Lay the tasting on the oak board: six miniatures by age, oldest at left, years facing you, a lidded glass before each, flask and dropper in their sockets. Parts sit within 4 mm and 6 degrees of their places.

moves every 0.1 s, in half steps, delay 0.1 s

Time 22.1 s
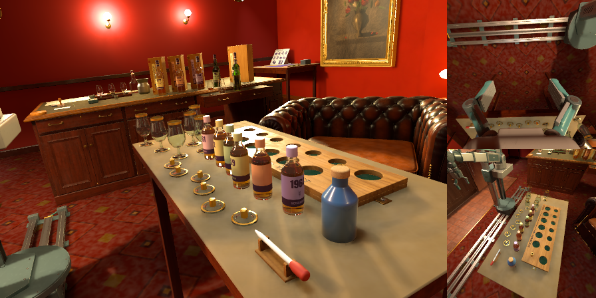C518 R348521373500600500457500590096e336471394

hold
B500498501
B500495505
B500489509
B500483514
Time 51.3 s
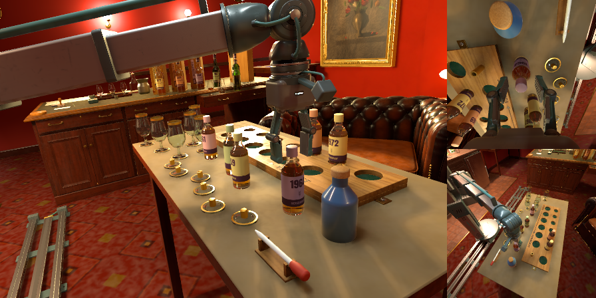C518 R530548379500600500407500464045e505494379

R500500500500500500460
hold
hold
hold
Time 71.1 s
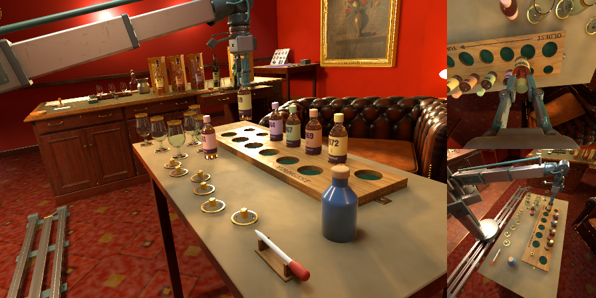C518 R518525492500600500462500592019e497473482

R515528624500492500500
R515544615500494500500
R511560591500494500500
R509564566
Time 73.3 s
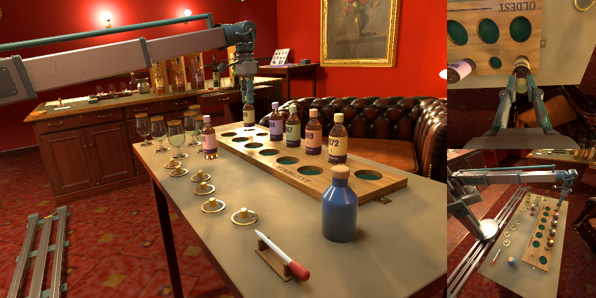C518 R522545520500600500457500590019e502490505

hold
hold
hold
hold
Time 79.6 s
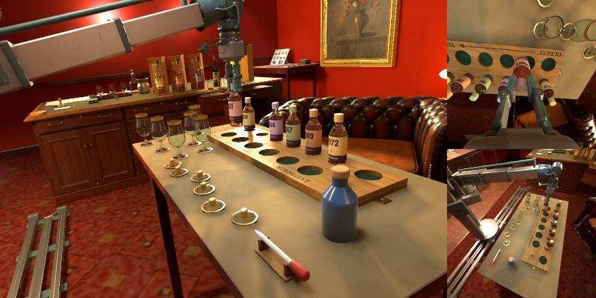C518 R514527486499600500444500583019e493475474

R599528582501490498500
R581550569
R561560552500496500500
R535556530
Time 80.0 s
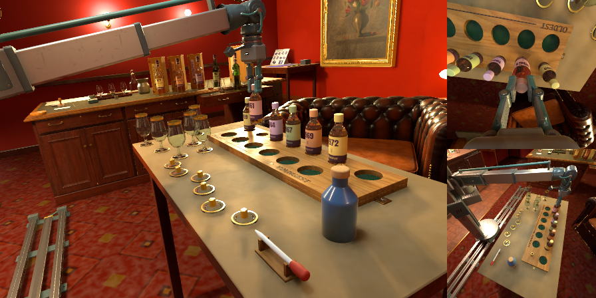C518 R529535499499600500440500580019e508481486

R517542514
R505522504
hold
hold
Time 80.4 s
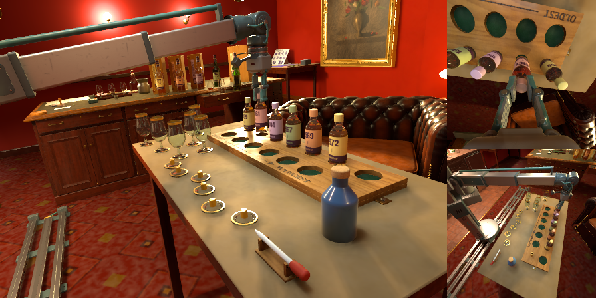C518 R531540501500600500440500580019e510486488

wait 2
R501502498
R501506498
R501510498
R500510500
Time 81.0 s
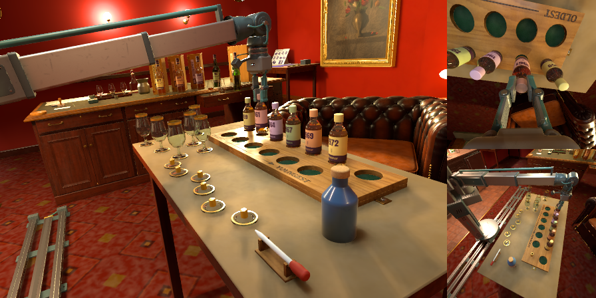C518 R531541500500600500440500580019e510487488

R500510500
R500510500
R500510500
R500510500
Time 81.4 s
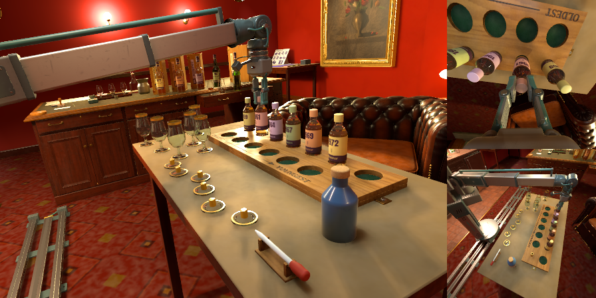C518 R531543500500600500440500580019e510489488

R500510500
R500512500
R500510500
hold
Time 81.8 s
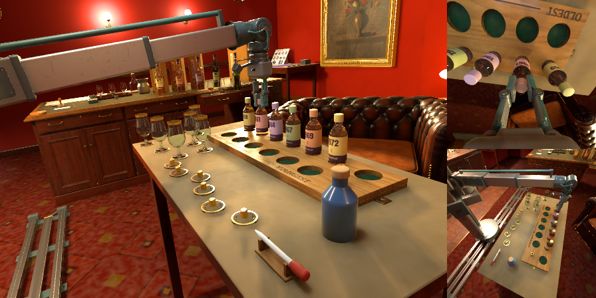C518 R531545500500600500440500580019e510491488

hold
hold
R500500500500500500521
hold
hold
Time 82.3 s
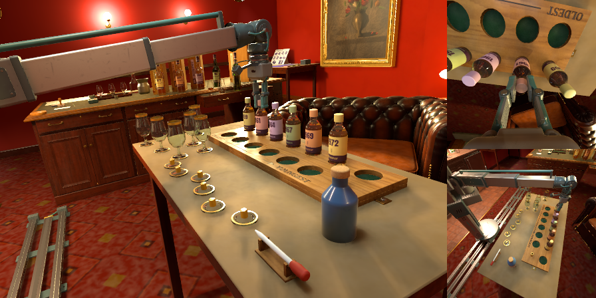C518 R531546500500600500440500580020e510491488

hold
hold
hold
hold
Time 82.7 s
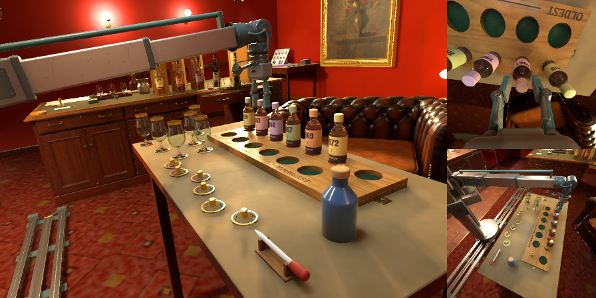C518 R531546500500600500440500580041e510491488

hold
R496482499
R488462495500500500528
R468440486501502498500
R442432472501506498500
R413446463500510500500
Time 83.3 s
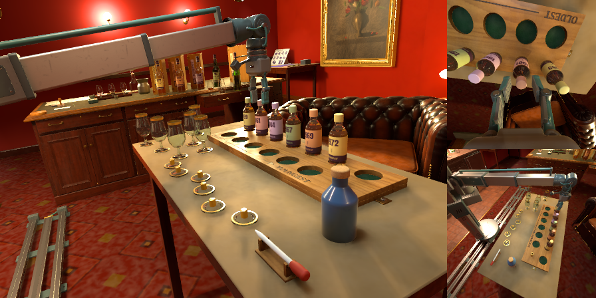C518 R528539499500600500440500580043e505484485

R390468459500512500500
R376494460500514500500
R371514463500516500500
R371528469500516500500
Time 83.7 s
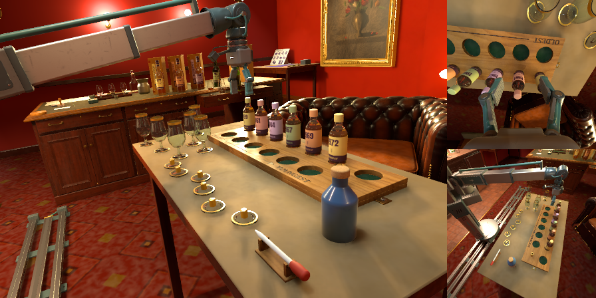C518 R509534492500600500447500585069e485481478

R376534473500516500500
R387534475500512500500
R403530478499510502500
R428522486
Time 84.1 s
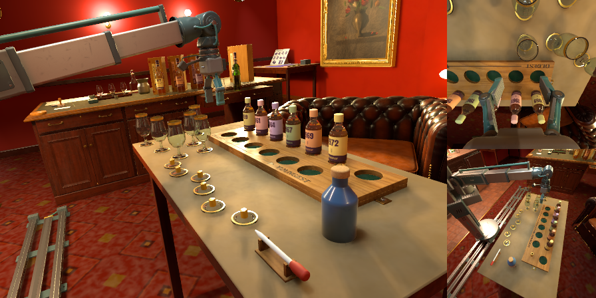C518 R488539487501600500454500589069e465487473

R452514491
R475508495502502501500
hold
hold
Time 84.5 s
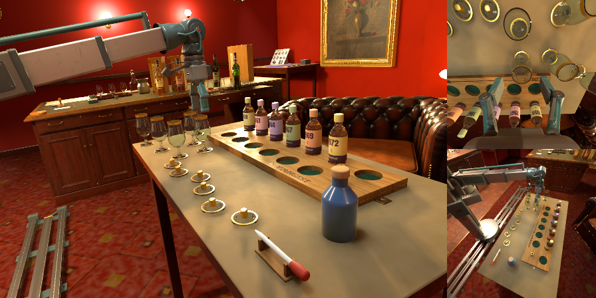C518 R480542485500600500456500590069e459489471

hold
R503510500
R503520500497500500500
R502530501
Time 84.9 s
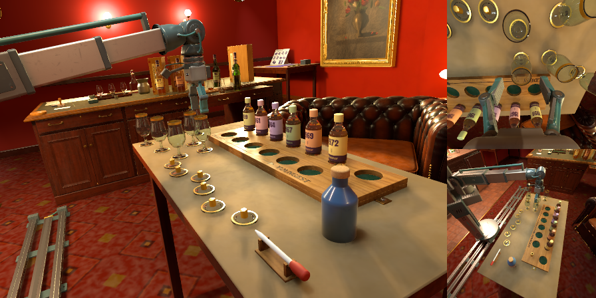C518 R480543485500600500457500590069e460490471

R500532500497500500494
R500528500500500500500
R500522500
hold
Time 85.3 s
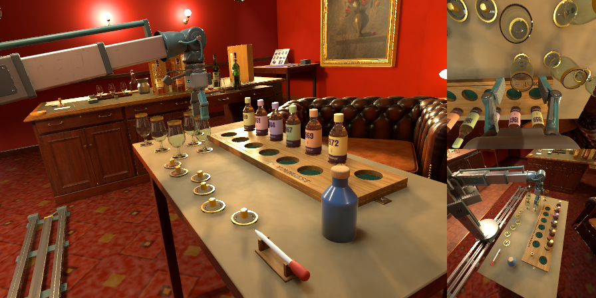C518 R480548486500600500457500590063e460494472

hold
hold
R500500500500500500477
hold
hold
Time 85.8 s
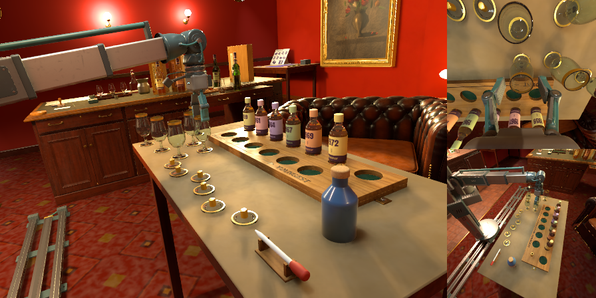C518 R480549486500600500457500590060e460495472

hold
hold
hold
R500500500500500500492
hold
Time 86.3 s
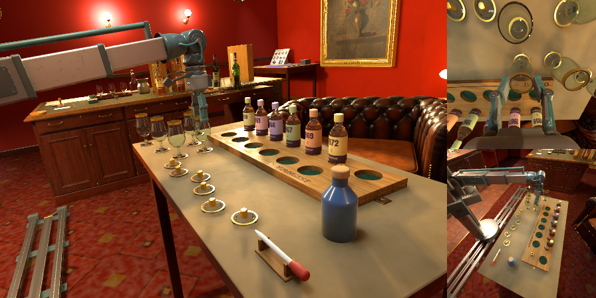C518 R480549486500600500457500590045e460495472

hold
hold
hold
R501490498
R504476495
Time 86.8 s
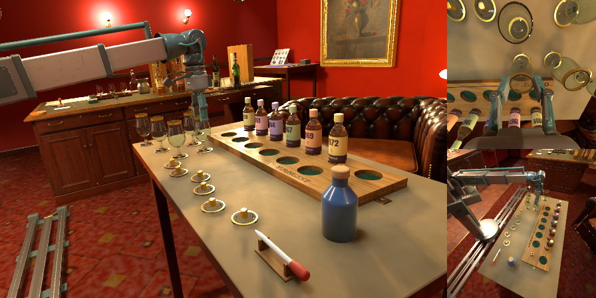C518 R480549486500600500457500590045e460495472

R513452485
R526434472
R546426452
R564428434
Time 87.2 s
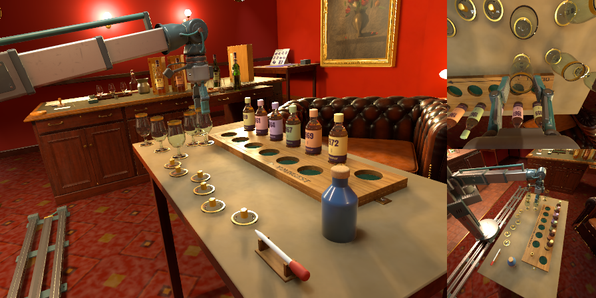C518 R484539481500600500457500590045e463486468

R577442419
R585454410
R589468405
R592474405
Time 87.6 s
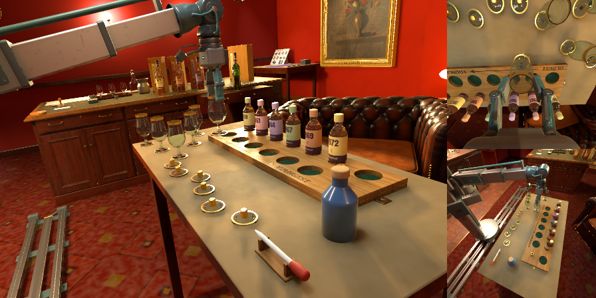C518 R498530466500600500457500590045e477478455

R592480405
R592484405
R590486403
R590488403
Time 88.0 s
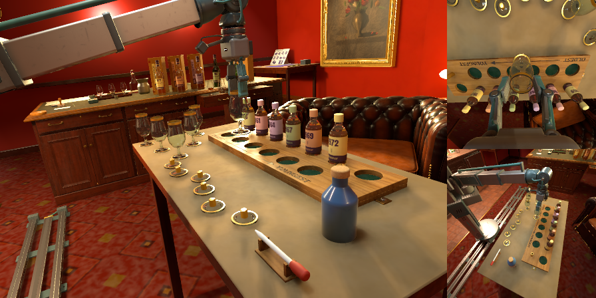C518 R514527449500600500457500590045e492475441

R590492403
R592496402
R593504403
R592510405
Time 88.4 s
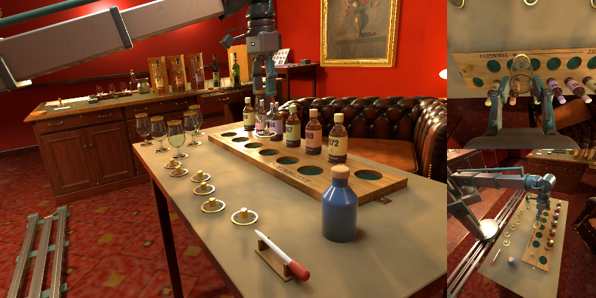C518 R531526432500600500457500590045e507474426

R589526408
R582544413
R565560430
R546566450
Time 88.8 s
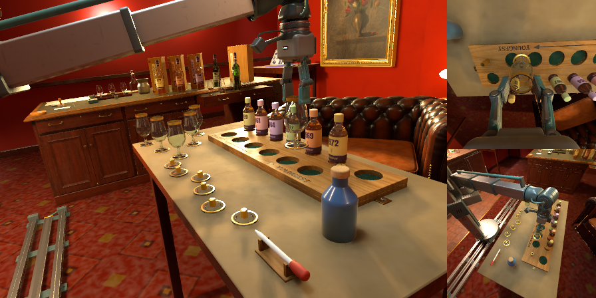C518 R545533417500600500457500590045e521480413

R526554472
R512540486
R504522495
R501510498
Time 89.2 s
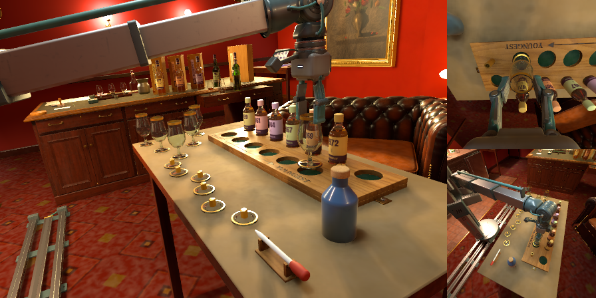C518 R548541413500600500457500590045e524487410

hold
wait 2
R500502500
R500506500
R500508500
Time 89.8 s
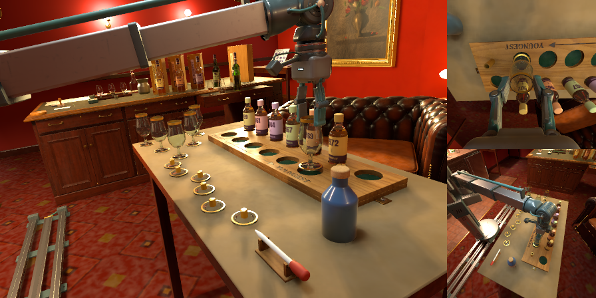C518 R549541413500600500457500590045e524488410

R500510500
R500512500
R500512500
R500512500
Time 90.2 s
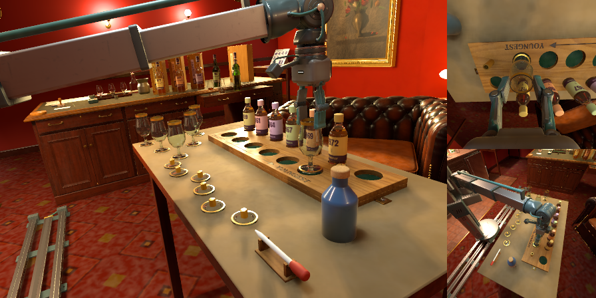C518 R549543413500600500457500590045e524490410

R498510499
R498512499
R500512500
R500510500
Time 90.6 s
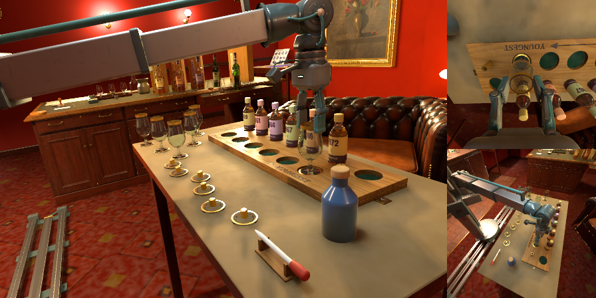C518 R549546413500600500457500590045e524492410

hold
hold
hold
R500500500500500500518
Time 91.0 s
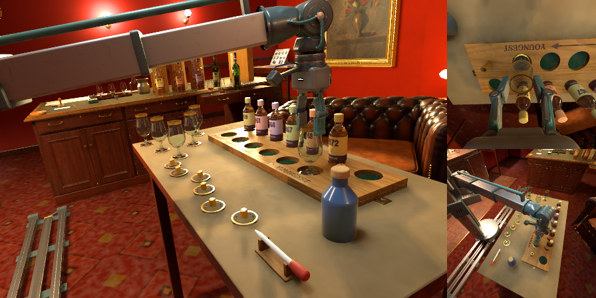C518 R549546413500600500457500590045e524492410

hold
hold
hold
hold
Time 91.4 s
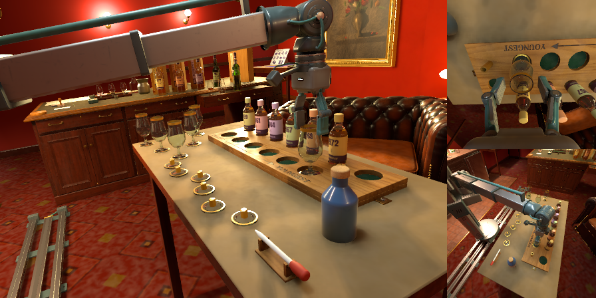C518 R549546413500600500457500590063e524492410

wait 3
R497484503
R491466508500500500506
R469444521
R448432537
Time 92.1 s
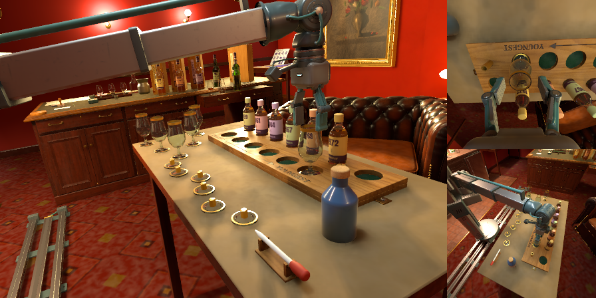C518 R547542415500600500457500590063e522488411

R425438551
R410454562
R400476567502500501500
R396490572
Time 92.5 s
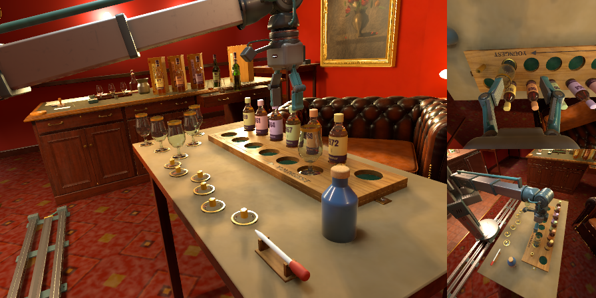C518 R532533425500600500457500590069e508480419

R395498574
R394504575
R394510572
R394512572
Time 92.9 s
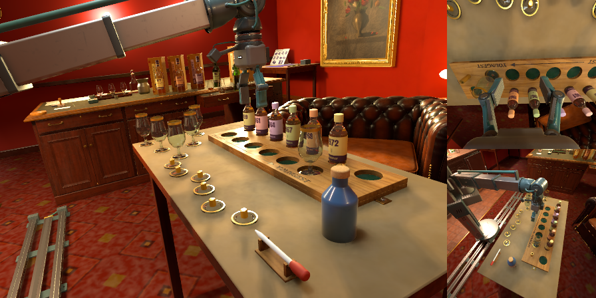C518 R514533438500600500457500590069e490481430

R395514574
R395516574
R395516574
R394518572
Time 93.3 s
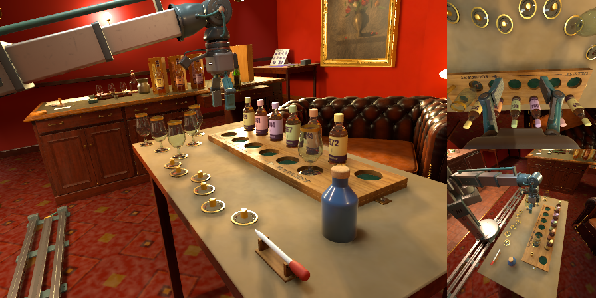C518 R495536451500600500457500590069e473483441

R394516572
R394518572
R395516574
R398516571
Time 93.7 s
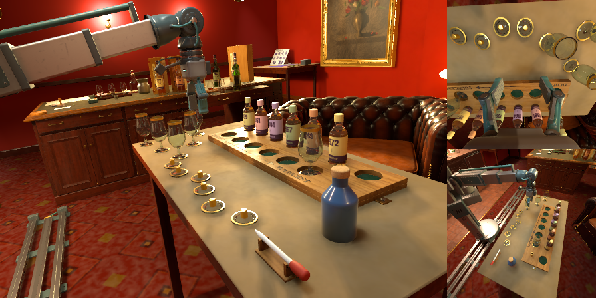C518 R477539463500600500457500590069e455486451

R409514564
R423514553
R443510539
R462506526
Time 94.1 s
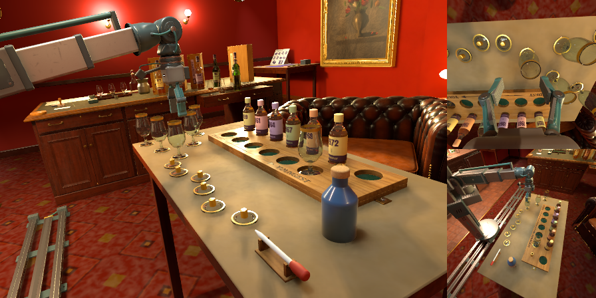C518 R462541473500600500457500590069e442488459

hold
hold
R499500502
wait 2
R500512500
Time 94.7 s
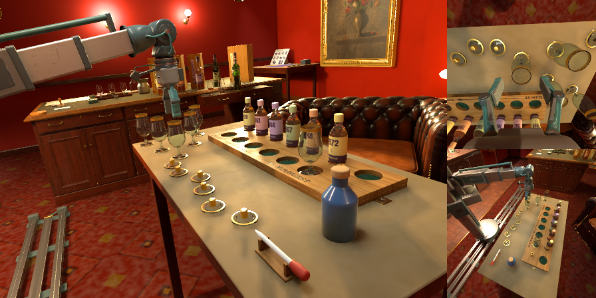C518 R460541475500600500457500590069e440489460

R502524501
R502534501
R502536501500500500493
R500530500
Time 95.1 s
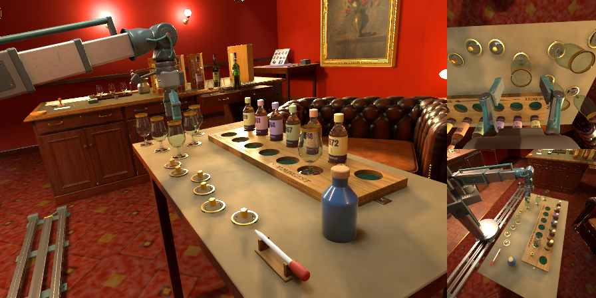C518 R460545475500600500457500590069e440493460

R500522500
R500512500
hold
hold
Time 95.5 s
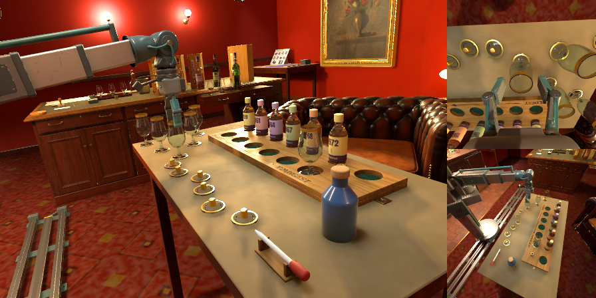C518 R460549475500600500457500590062e440495460

R500500500500500500477
hold
hold
hold
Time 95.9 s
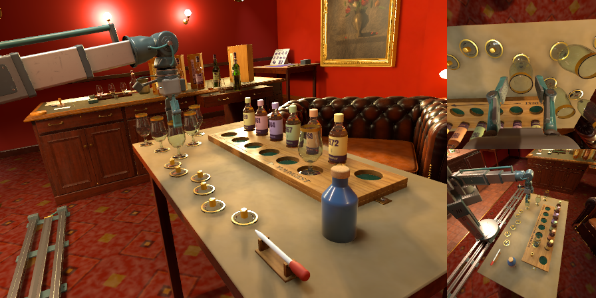C518 R460549475500600500457500590045e440495460

hold
R500500500500500500491
hold
hold
